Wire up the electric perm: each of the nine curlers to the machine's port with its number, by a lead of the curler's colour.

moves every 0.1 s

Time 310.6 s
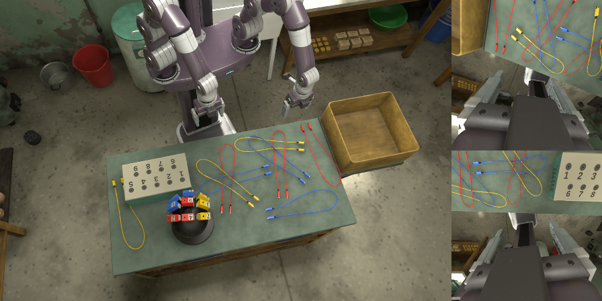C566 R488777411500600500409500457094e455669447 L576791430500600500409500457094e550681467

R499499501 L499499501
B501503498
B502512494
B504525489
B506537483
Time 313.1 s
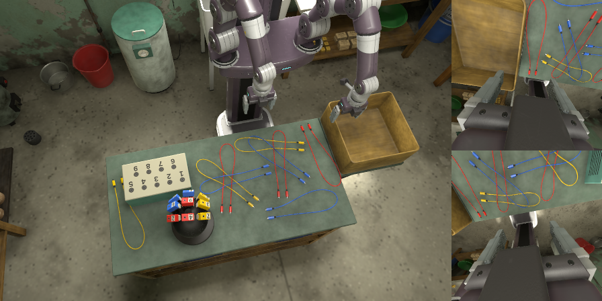C566 R536777423500600500402500478094e512669465 L627791422500600500402500478094e610681464

R496501501500497501460 L502501511500500500460
R493503501500492503460 L507503523500500500460
R491505500500486506460 L512506535500500500460
R489507498500481509480 L514508544500500500468
R487510494500476511500 L517509553
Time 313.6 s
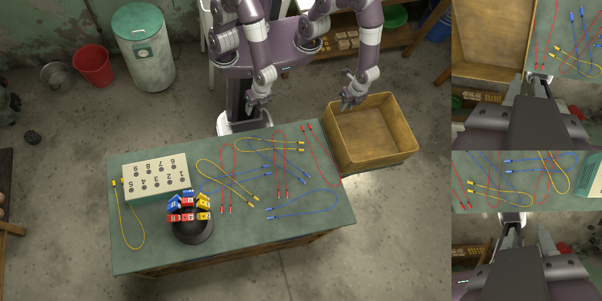C566 R532780422490599499411490456044e514670463 L632794438499600500402499478026e613679470

R485512490500473511500 L519510559
R483514486499471512500 L519511561
R482516483499471513500 L519511561
R483517480499471513500 L518510556
R483518478499471512500 L515508549
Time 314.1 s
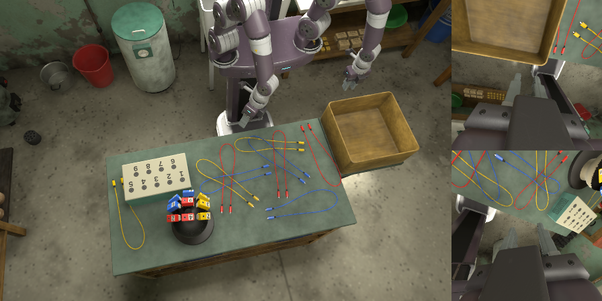C566 R523789413471595488450475417044e520676454 L642800469499600499402499478026e621678484

R483520475499471512500 L511506539501501499500
R483521473499470513500 L508504529
R483522470499470513500 L504502516
R483523468499471512500
R484525466499471512500
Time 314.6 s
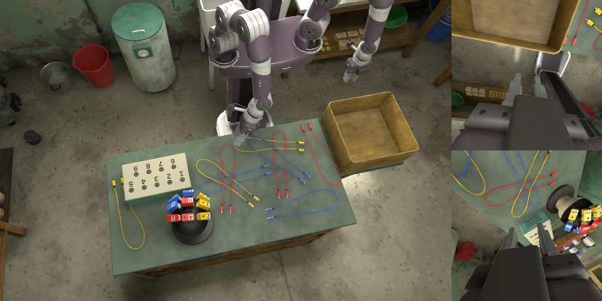C566 R515802397461587469507470405044e523687442 L645802479500600499402500479026e625678490

R484526465499470512500
R485528463499470513500
R486529462499470512500
R486530461499471512500
R486532459499471512500
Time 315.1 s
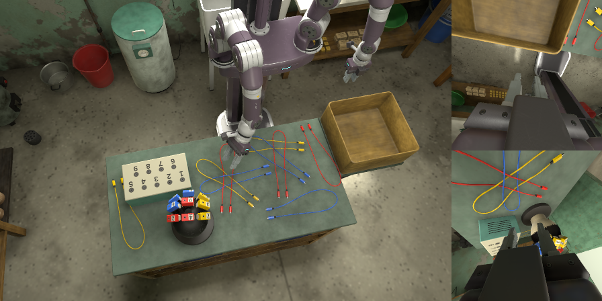C566 R507819377464578449561478424044e521705429 L645802479500600500402500479026e625678489

R487534457499470512500
R488537456499470512500
R489539456499470511500
R490540457499472511500
R491539462499476509500
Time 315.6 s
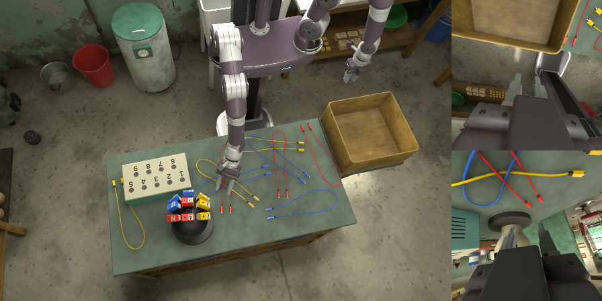C566 R502840353480572434594496466044e511730417 L645802478500600500402500479026e625678489

R494537468499482507500
R496531478498490504500
R497523487
R499513494
hold
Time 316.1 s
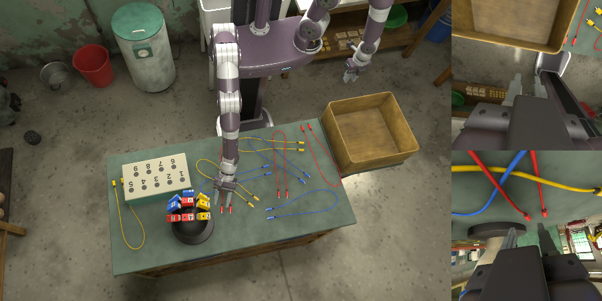C566 R500853344485571431598500479044e506749414 L645802478500600500402500479026e625678490

hold
hold
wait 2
R499498500 L500499502
hold
hold
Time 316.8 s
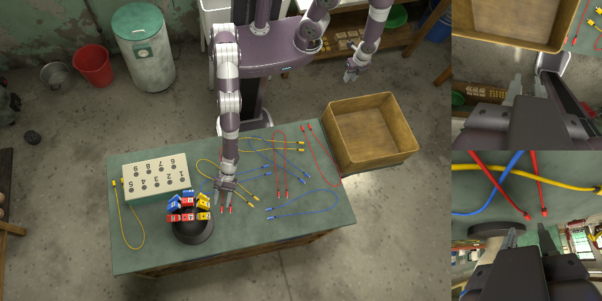C566 R500853344485570431598500479044e506749414 L645802479500600500402500479026e625678490

R499499501
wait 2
R500499500500500500485
R500500498
R500501496501499499500
R501501495
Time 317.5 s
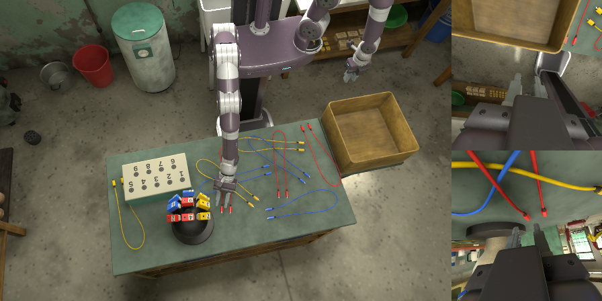C566 R500853343485571431598500479029e506749413 L645802479500600500402500479026e625678490

R500502497
R500503499
R500503500
R500504501
R499504501
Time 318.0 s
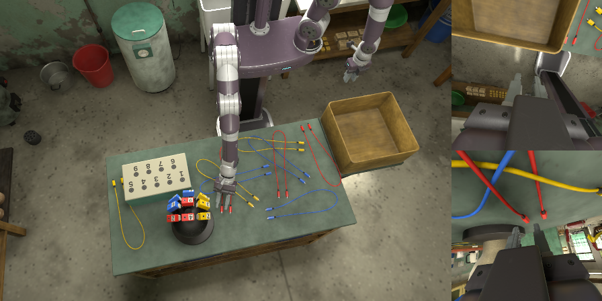C566 R501856342486571431598500479029e506752413 L645802479500600500402500479026e625678490

R499504501
R500504501
R500504501
R500504501
R499504501
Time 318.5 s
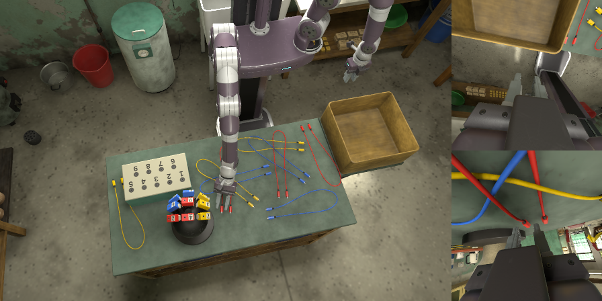C566 R501858342486571431598499479029e506755413 L645802479500600500402500479026e625678490

R499504501
R500504501
R500504501
R500504501
R499504501
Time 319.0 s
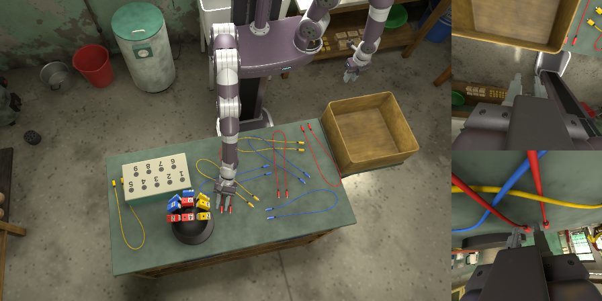C566 R500861342486571431598500479029e506757414 L645802479500600500402500479026e625678490

R499505500
R500499501
hold
R499499499
hold
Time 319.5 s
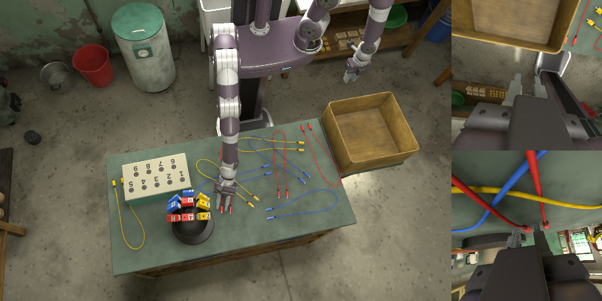C566 R501861342486571431598500479029e506757414 L645802479500600500402500479026e625678490

hold
hold
R500499501500500500471
hold
hold
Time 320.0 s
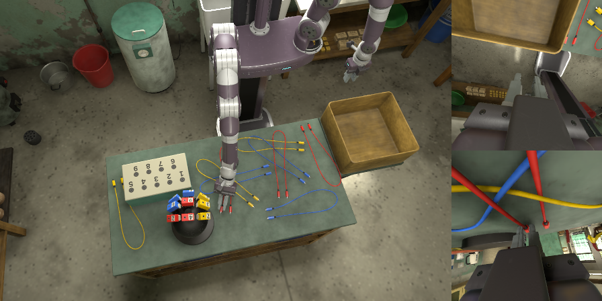C566 R501861342486571431598500479012e506757414 L645802479500600500402500479026e625678490

hold
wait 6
R499488505
R497476510500501500500
R492466515502505496500
R487462521505510490500
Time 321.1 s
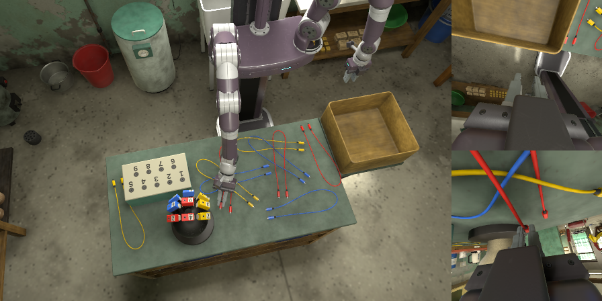C566 R499852345485572432597498476011e505747414 L645802479500600500402500479026e625678490

R480458526508515485500
R475457529509519481500
R473462529510521480500
R472468526510522481500e479467527 Le501500500
R471471523509523481500e481483539 Le502500499
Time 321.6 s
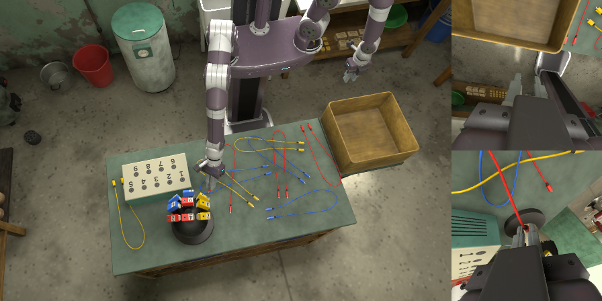C566 R487832359491585449579475444011e495721423 L645802479500600500402500479026e626678490

R471473522508523481500e481488536 Le502500499
R471475521508523480500e478483520
R470477519507524479500e475478508 Le499500500
R470479516506524479500e473482504
R470481514506524479500e474488506 Le498501501
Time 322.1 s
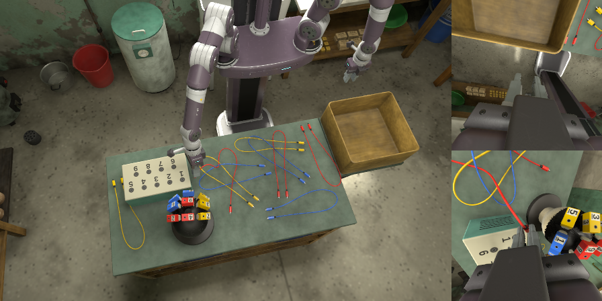C566 R471819368505592462535462414011e483713435 L645802479500600500402500479026e626678489

R470482512506524479500
R471485511506523478500
R471487507505522477500
R471490505505521477500
R471493501505520476500
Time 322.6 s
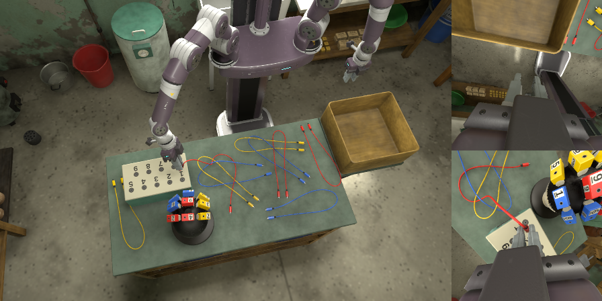C566 R456811373528589465481469407011e467713436 L645802479500600500402500479026e626678489

R472497498505519475500
R474504494504517475500
R478510490504514476500
R484515489503509479500
R491519489502505485500
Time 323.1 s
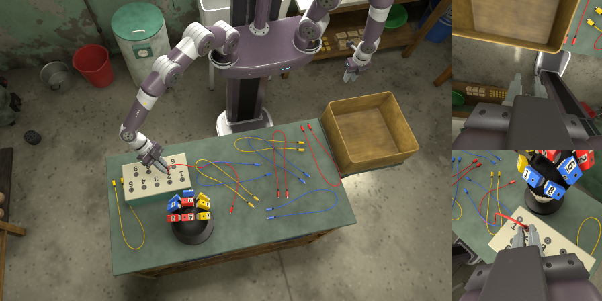C566 R443815369555574462448495415011e450733433 L645802479500600500402500479026e626678489

R498522491501502492500
R502521494500500498500
R503513497
hold
hold
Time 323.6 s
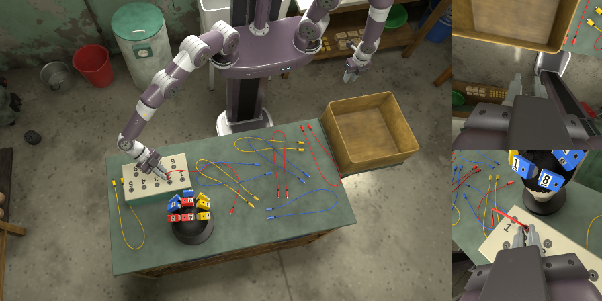C566 R442823366560571462447500415011e448747431 L645802479500600500402500479026e626678489

hold
hold
hold
hold
hold
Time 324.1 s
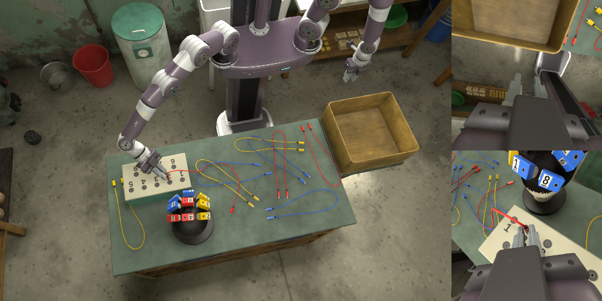C566 R442823365560571462447500415011e448746431 L645802479500600500402500479026e626678489

hold
hold
R501499501
R501501500
R501503499
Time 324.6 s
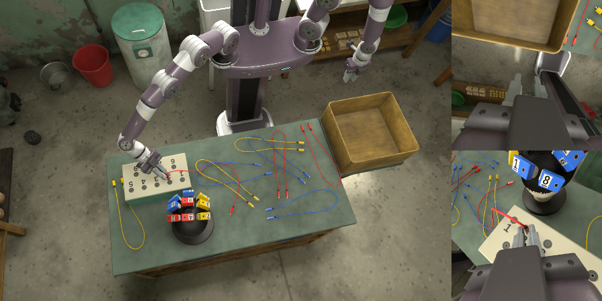C566 R443824365560571462447500415011e448747431 L645802479500600500402500479026e626678489

R501504499499500500500
R501504499
R501504499
R501504500
R501505501
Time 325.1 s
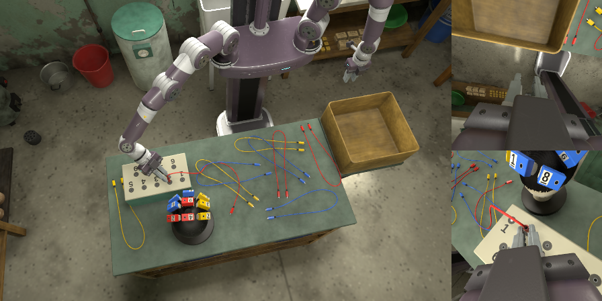C566 R443827364560571462447499415011e448750430 L645802479500600500402500479026e626678489

R500504501
R500503501
R500502501
R501502501
R501502501
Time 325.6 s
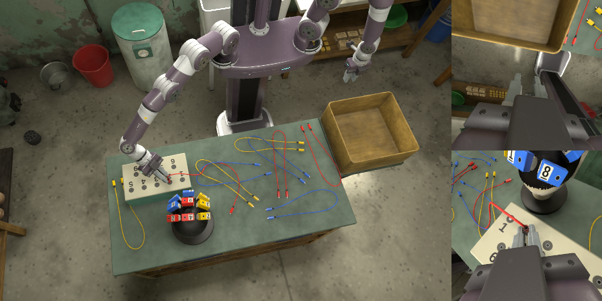C566 R443829364560571462447499415011e448752430 L645802479500600500402500479026e626678489

R501502501
R501503501
R501504501
R501506501
R500505500
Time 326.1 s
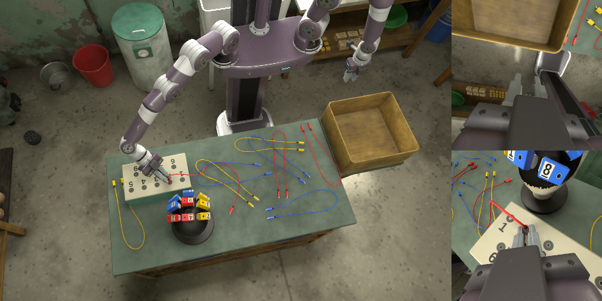C566 R443830365560570462447499415011e448754430 L645802479500600500402500479026e626678489

R500506500
R500507500
R501508500
R501509500
R501509500
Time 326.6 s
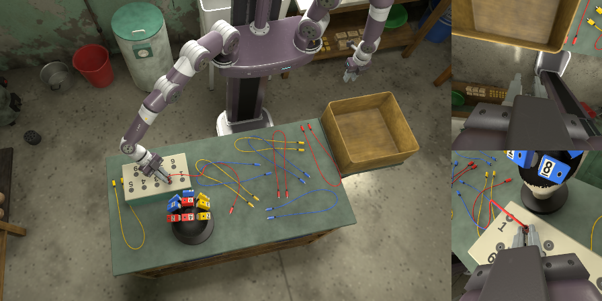C566 R443831365560570461447499415011e448756431 L645802479500600500402500479026e626678489

R501509500
R501509500
R501510500
R501512500
R501513500
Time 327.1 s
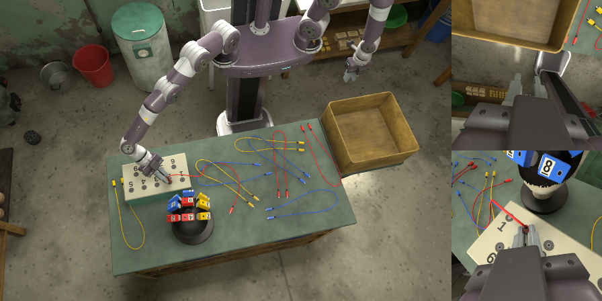C566 R443831365561569461447498415011e448757431 L646802479500600500402500479026e626678489

R500501499501500500500
R500501500
R500501500501500501500
hold
hold
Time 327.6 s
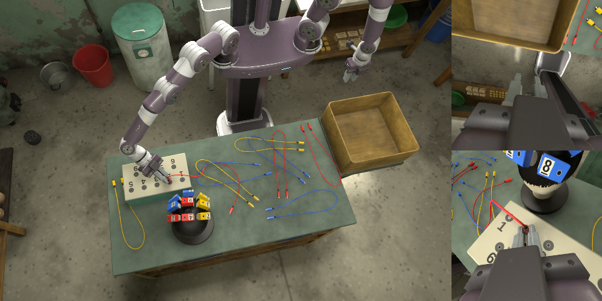C566 R443831364561569461447499415011e448756431 L645802479500600500402500479026e626678489

hold
R501501501501500501515
hold
R501500501
hold
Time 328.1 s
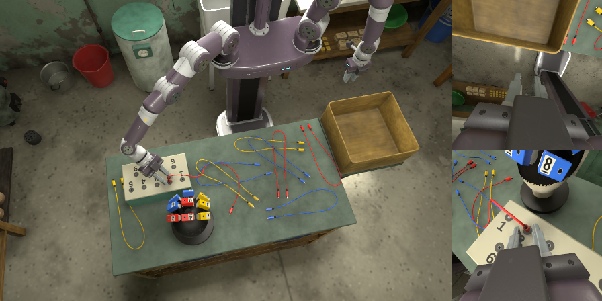C566 R443832364560570462447500415026e448755430 L645802479500600500402500479026e626678489

hold
hold
R499495502
R497487505500501500500
R495478507499502501500
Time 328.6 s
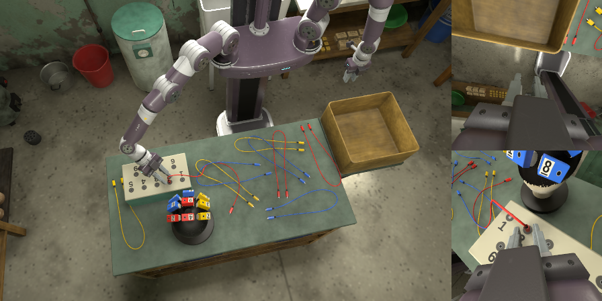C566 R442830365560570461446500416026e448753431 L645802479500600500402500479026e626678489

R498472508495502504500
R503468508491500508500
R512464507487498513500
R520462504484497518500
R529465501483494522500
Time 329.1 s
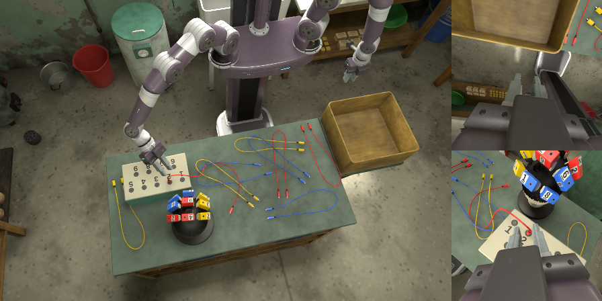C566 R445812368546571447449473418026e454725437 L645802479500600500402500479026e626678489

R536471499484491525500
R541479496487488526500
R543487493490486527500e544482512 Le501500500
R544496490493484527500
R544503489495483526500
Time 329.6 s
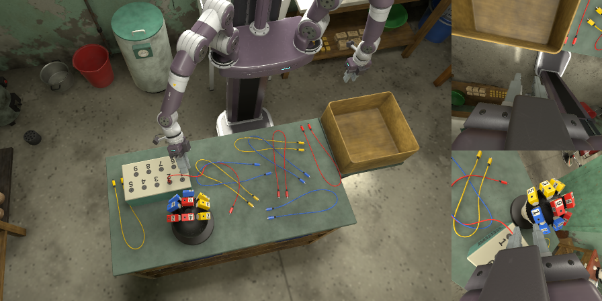C566 R467803365524575438490438422026e477711444 L645802479500600500402500479026e626678489

R544509488497482526500
R542514487499481526518
R541520486501480525500
R540525485502480525500
R538530485503480525500
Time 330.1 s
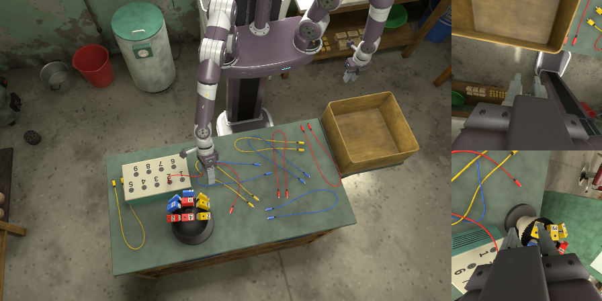C566 R490813358507582443546446429044e493715438 L645802479500600500402500479026e626678489

R536533484504481524500
R531535485505484521500
R527535486505486519500
R521533488505487517500
R517532489505489515500
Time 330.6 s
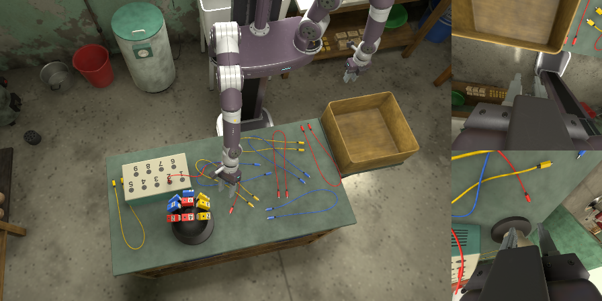C566 R506832350490586450581478446044e508724418 L645802479500600500402500479026e626678489

R515533489505491514500
R513535490505492513500
R509534491505494510500
R505531492503496506500
R502528493501498502500
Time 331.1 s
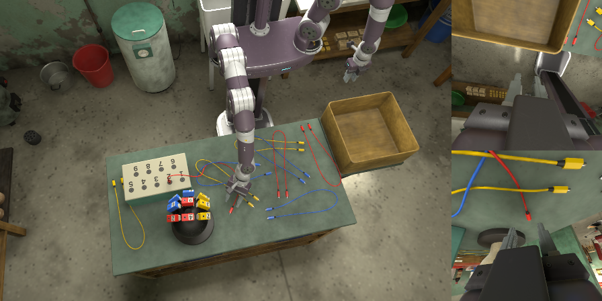C566 R513850345477587456590502457044e517741409 L646802479500600500402500479026e626678490

R500523494
R499512497
hold
hold
hold
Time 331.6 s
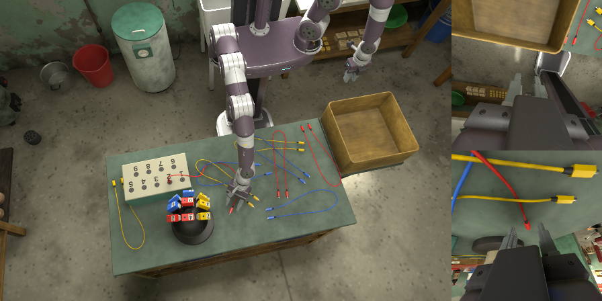C566 R513856343478587456590502457044e517749408 L645802479500600500402500479026e626678489

R499500500
R499500500500500500482
R498501498
R498501496499499499500
R497501496499498499500
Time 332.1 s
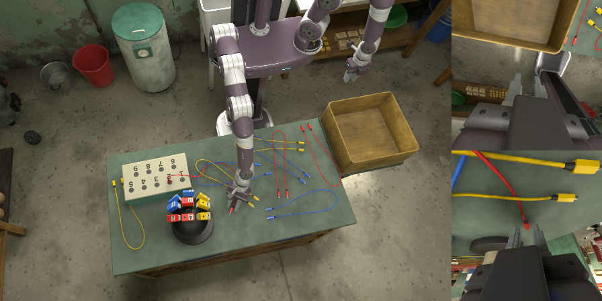C566 R513857342479587455591501458026e517750408 L645802479500600500402500479026e626678489

R497502497499498499500
R497502496499498500500
R498502497
R499503499
R500504500
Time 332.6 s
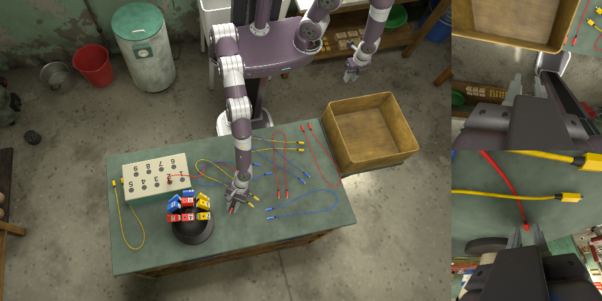C566 R512859340480586454592501460026e515752408 L645802479500600500402500479026e626678489

R500503500
R499503501
R499504502
R499504501
R500503501
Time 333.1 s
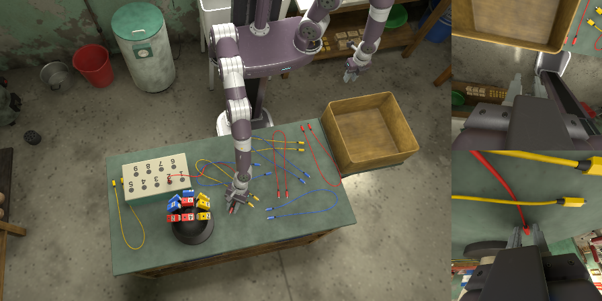C566 R512861340480586454592500460026e515755408 L645802479500600500402500479026e626678489

R500503501
R500505501
R499499501
hold
hold
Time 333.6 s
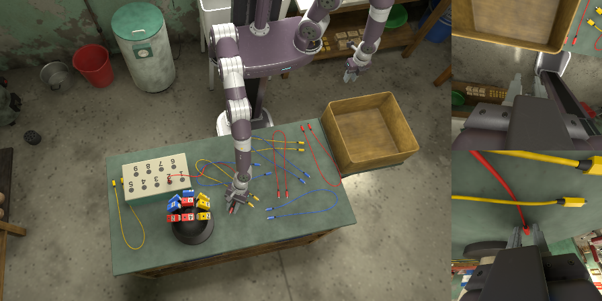C566 R512861340480586454592500460026e515756408 L645802479500600500402500479026e626678489

hold
hold
hold
R500499501500500500474
hold
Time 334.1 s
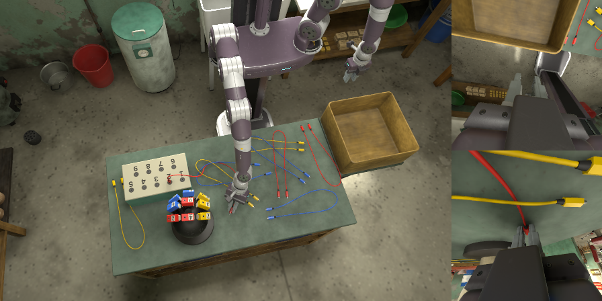C566 R512861340480586454592500460012e515756408 L645802479500600500402500479026e626678489

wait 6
R498499501
hold
hold
hold
R499488503
